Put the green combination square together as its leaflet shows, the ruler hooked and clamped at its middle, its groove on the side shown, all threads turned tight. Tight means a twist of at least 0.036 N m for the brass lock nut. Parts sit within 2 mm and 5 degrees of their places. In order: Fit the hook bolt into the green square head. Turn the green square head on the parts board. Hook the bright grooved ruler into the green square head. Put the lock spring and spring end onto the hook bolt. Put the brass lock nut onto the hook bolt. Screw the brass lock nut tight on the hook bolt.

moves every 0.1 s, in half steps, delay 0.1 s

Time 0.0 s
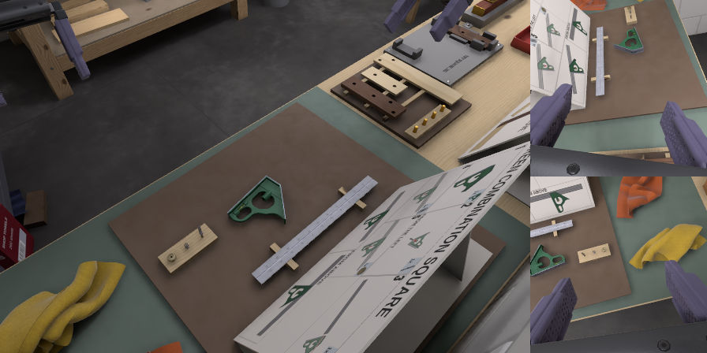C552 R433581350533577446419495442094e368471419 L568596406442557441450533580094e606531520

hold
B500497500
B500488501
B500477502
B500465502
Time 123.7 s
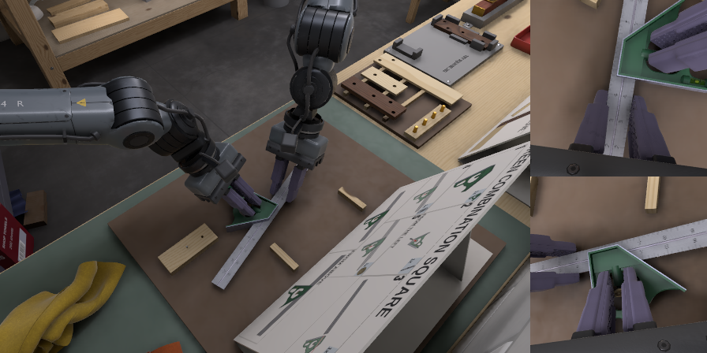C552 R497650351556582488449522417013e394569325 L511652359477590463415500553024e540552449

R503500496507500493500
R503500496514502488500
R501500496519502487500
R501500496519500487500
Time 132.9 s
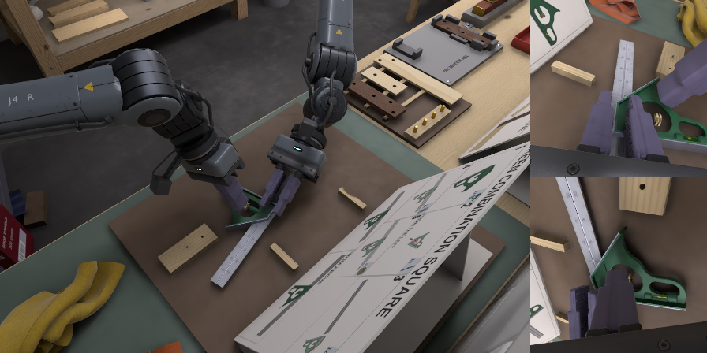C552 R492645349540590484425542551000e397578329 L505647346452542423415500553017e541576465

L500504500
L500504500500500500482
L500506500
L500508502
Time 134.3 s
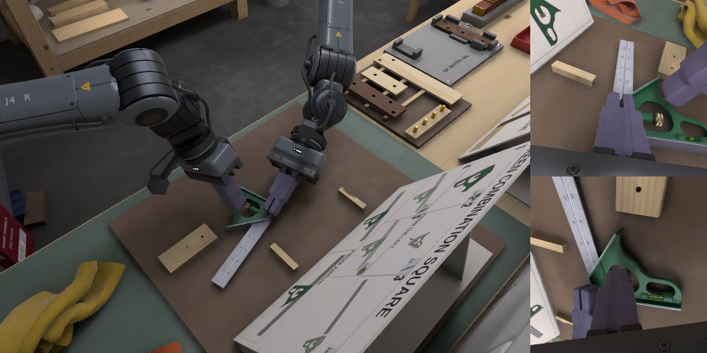C552 R491645349540590484425542551000e396578329 L504647346452542423415500553002e540576465

R484502499 L479510506
R491502496 L481510505
R495504495 L481510503
R497504495 L484510501
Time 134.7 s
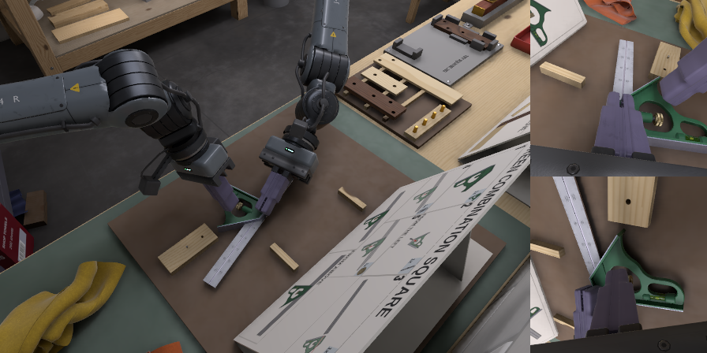C552 R488646349540590484425542551000e393578328 L501647346452542423415500553002e540577465

R498504498 L488510500
L492510499
L494510501
R498500500 L494510501
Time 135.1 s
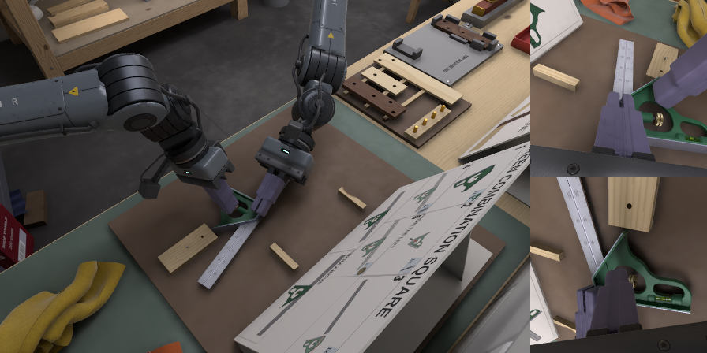C552 R488646348540590484425542551000e392579328 L499647346452542423415500553002e540577464

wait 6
R496500499
hold
hold
hold
R510506514 L496514501
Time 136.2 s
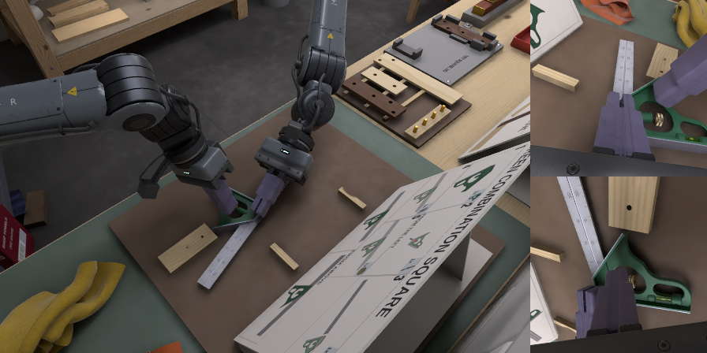C552 R487646348540590484425542551000e392579328 L499647346452542423415500553002e540577464

R517510528e527502507 L496518501
R515508527
R508506514 L495518503502500498500
R501514506
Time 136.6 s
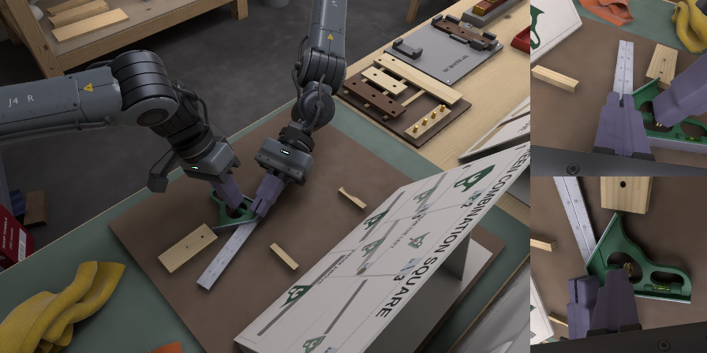C552 R490648352540590484425542551000e397579330 L499647346451541423415500553002e540577464

R494522501
R489516494
R484518487 L497518504
R481518480
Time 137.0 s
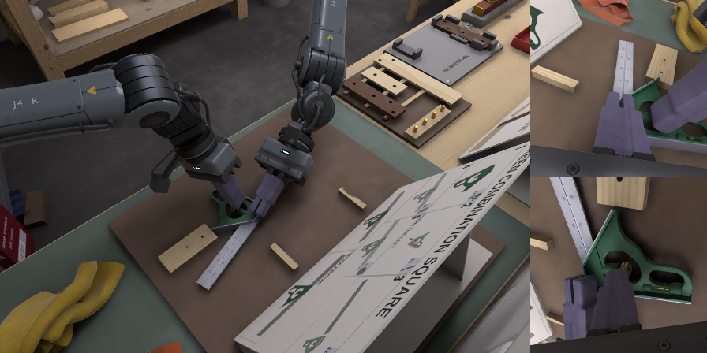C552 R490649352541590484425543551000e395580329 L499647346451541423415501553002e539577464

R483516483
R488506490
R494494497 L495518503
R507492516
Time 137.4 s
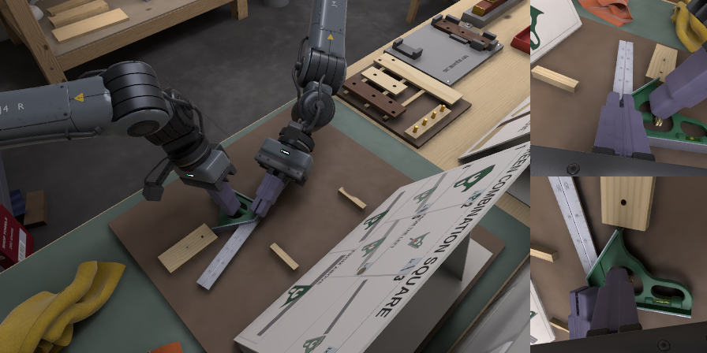C552 R488649349540590484425542551000e393579328 L499647346451541423416500554002e540578464

R519494528
R512510523
R497520506
R487516494
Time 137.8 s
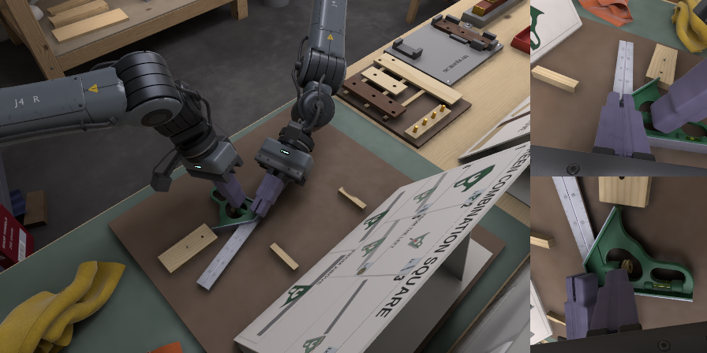C552 R491649353540590484425543551000e396580330 L499647346451541423415501553002e540578464

R482518487 L497518504
R479520480
R481516482
R486506487
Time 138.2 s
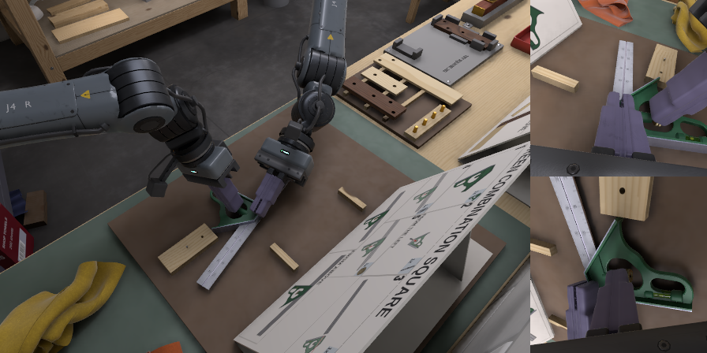C552 R489649350541590484425543551000e393580329 L499647345451541423416500554002e540578464

R494494497 L495518503
R507490516
R519494528
R510510522
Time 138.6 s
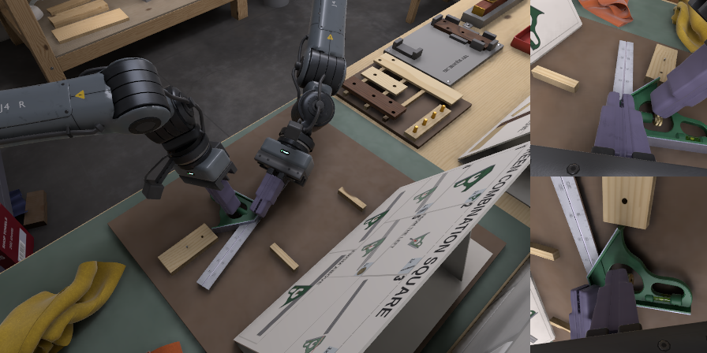C552 R490648351540590484425542551000e396580329 L499647345451541423415501553002e540578464

R497522508
R489518494
R483518485 L497518504
R480520478
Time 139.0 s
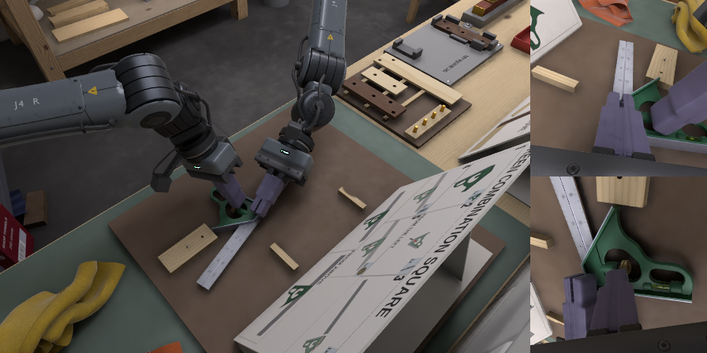C552 R490649352541590484425543551000e395580329 L499647345451541423415501553002e539578464

R481518482
R486506487
R494494497 L495518503
R507492516e520490502
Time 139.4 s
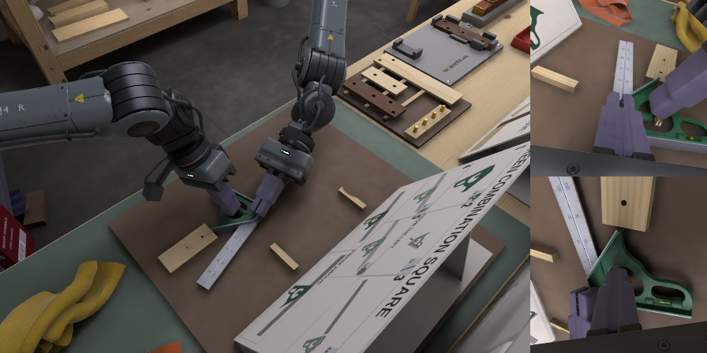C552 R488649349540590484425542551000e393580329 L499647345451541423416500554002e540578464

R519494528
R510510520
R497522506
R487518494
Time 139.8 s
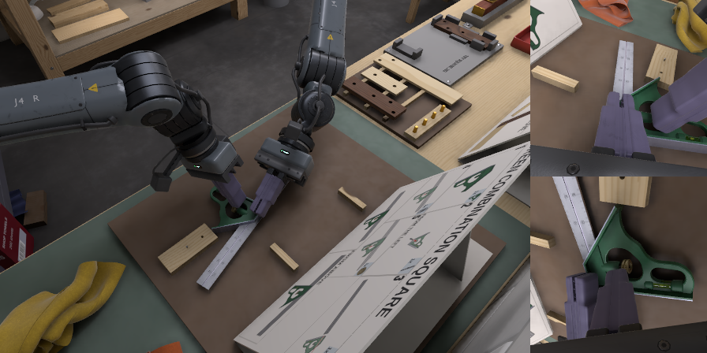C552 R491649353540590484425542551000e397580330 L499647345451541423415501553002e539577464

R483518485 L497518504
R479520480
R483518483
R486506487
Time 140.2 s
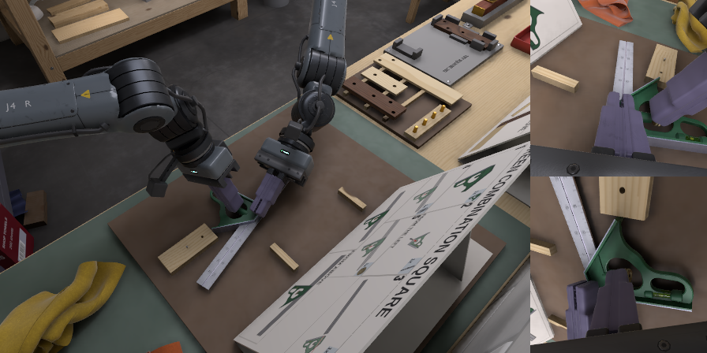C552 R489649350541590484425543551000e393579329 L499647345451541423416500554002e539577464

R494494497
R507492516 L495518503
R519496528
R510510522
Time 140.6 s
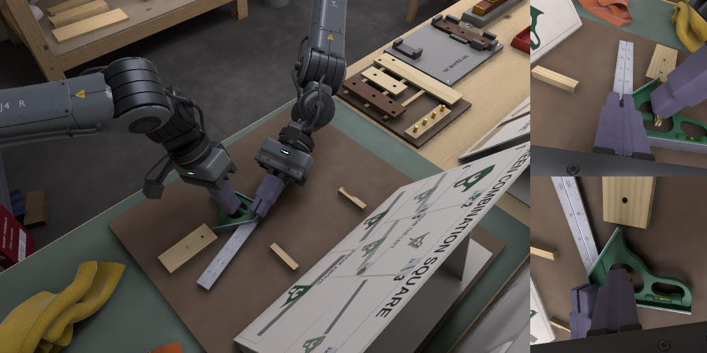C552 R490648351540590484425542551000e396579329 L499647345451541423415501553002e539577464

R497520508
R487518492 L497518504
R483518485
R479520480
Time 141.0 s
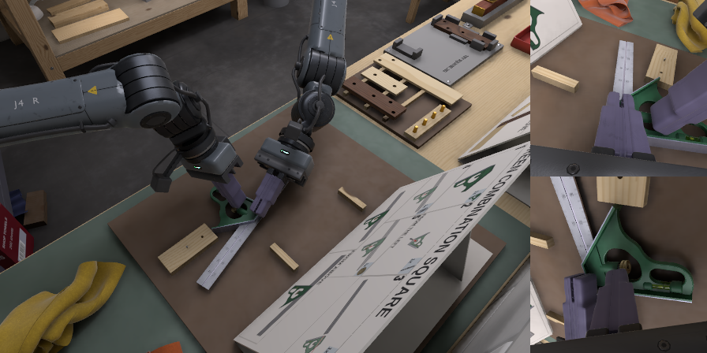C552 R491649353541590484425543551000e396580330 L499647345451541423415500553002e539577464

R483518485
R486506487
R490494490
R498486491
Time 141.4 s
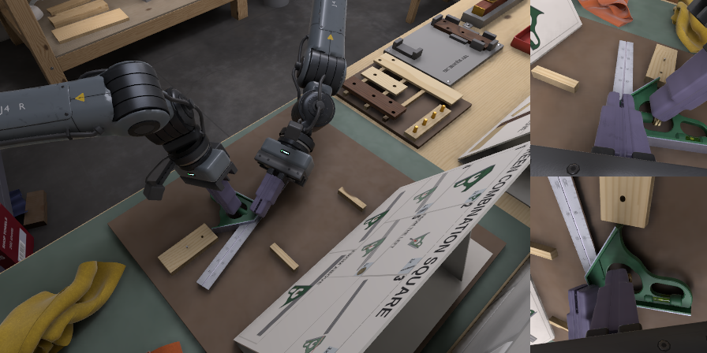C552 R488649349540590485425542551000e392579328 L499647345451541423415500553002e539577464

R499486494
R496494497 L495518503
hold
hold
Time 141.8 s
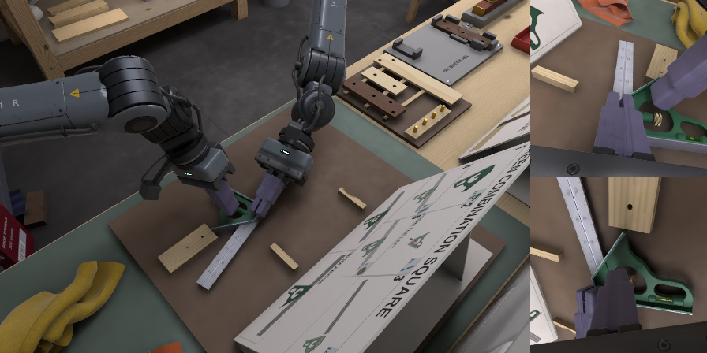C552 R488647348540590484425542551000e392578328 L499647345451541423415501553002e539577464

R510502520
R524506537
R517520530
R500530512
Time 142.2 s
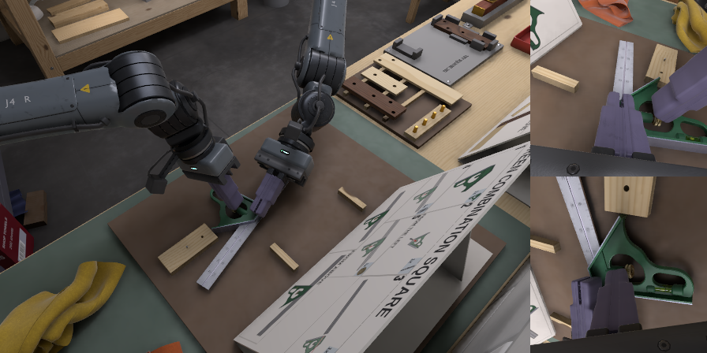C552 R491648353540590484425542551000e397580330 L499647345451541423415501553002e539578464

R487528502 L497518506
R482532499
R478532496 L499518508
R474534489e481502494
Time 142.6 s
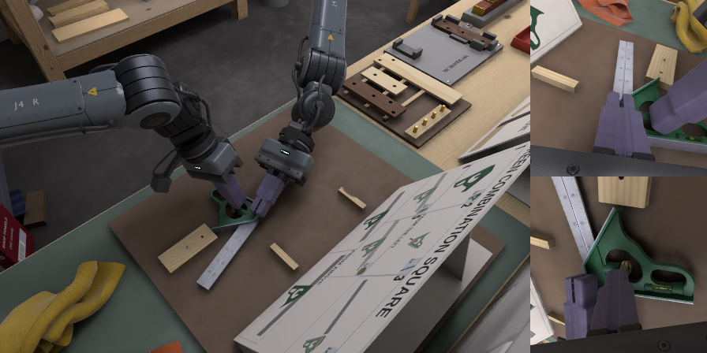C552 R491649353542589483426544551000e396581330 L499647345451541423416500554002e539577464

R472534485 L500518510
R477532492
R488524500 L499518508
R493514503 L497518506
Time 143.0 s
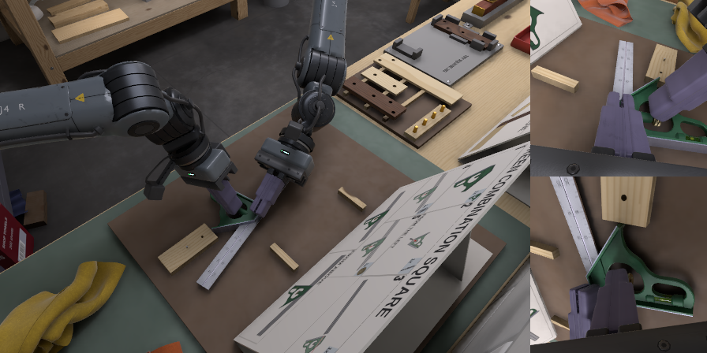C552 R489649349542589484426544551000e392580328 L499647345451540423416500554002e539578464

R501502506 L497518504
R504490511
R509490518
R509498516 L495518503
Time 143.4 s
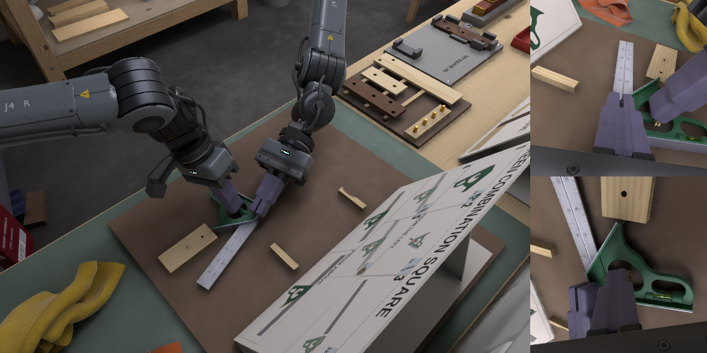C552 R490648351540590484425542551000e396579329 L499647345451540423416500553002e539578464

R506514513
R496528509
R485526505 L497518506
R477532504
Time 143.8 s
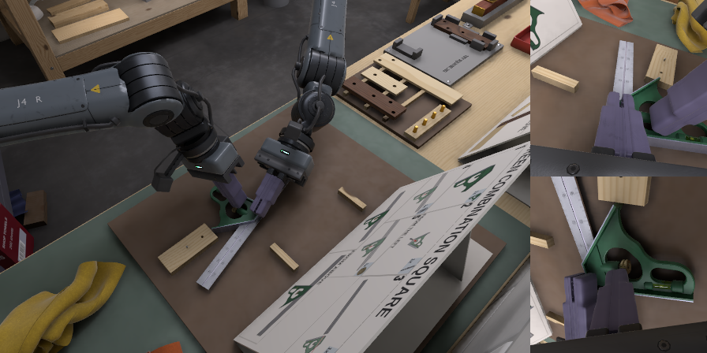C552 R491649353541590484425543551000e396580330 L499647345451540423415500553002e539578464

R472534497 L499518508
R467534490
R464534485 L500518510
R465534481
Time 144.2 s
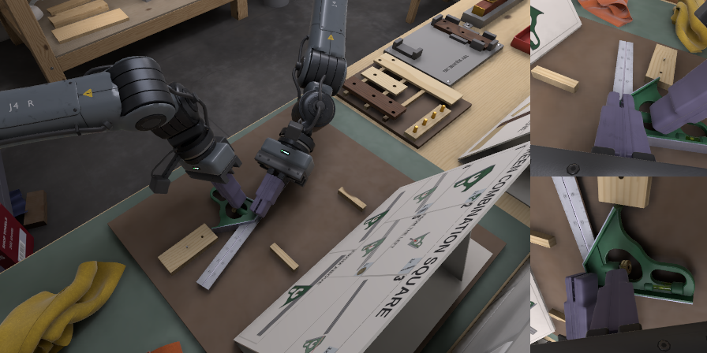C552 R491649353544589485426545550000e393580329 L499647345451540423416500554002e539578464

R473526481 L501518508
R491514484 L497518506
R502498490
R507488495 L495518503
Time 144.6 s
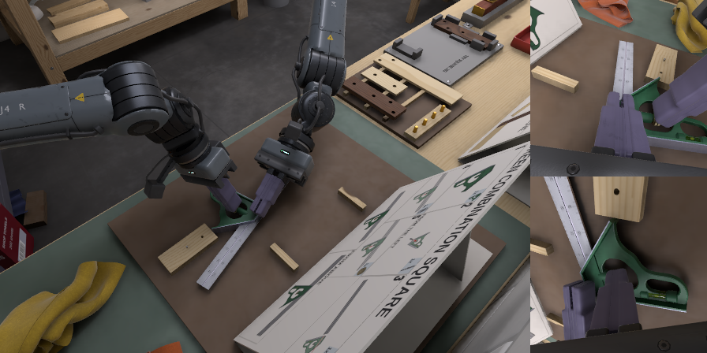C552 R489649351542590486425543551000e393580329 L499647345451540422415501553002e539578464

R513488508
R509498518
R503514515
R497528508
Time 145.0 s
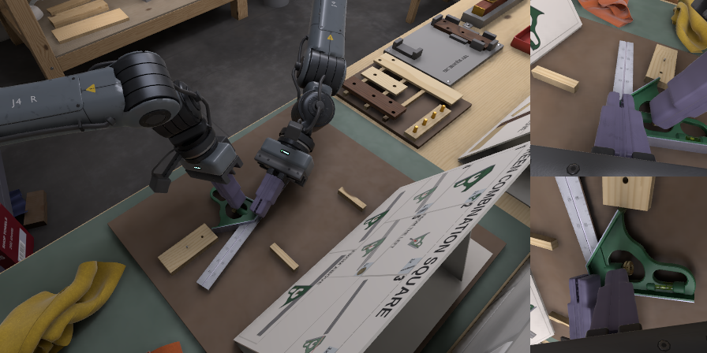C552 R491648353540590484425542551000e397580330 L499647345451540423415501553002e539578464

R489526502 L497518504
R482532499 L497518506
R477534492 L499518508
R472534485
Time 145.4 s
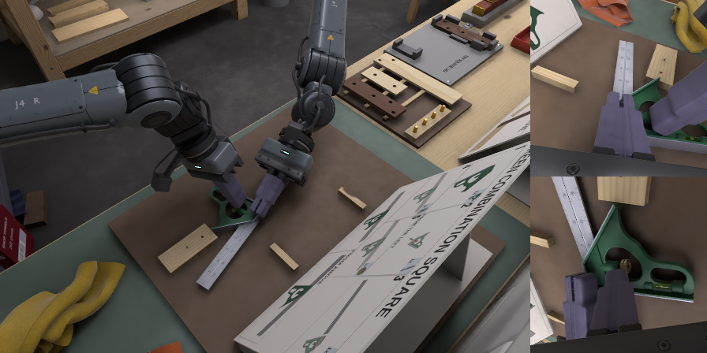C552 R491649353542589484426544551000e396581330 L499647345451540423416500554002e539578464

R471536480 L500518510
R470534476
R480524488 L499518508
R486516487499502508500 L497518506
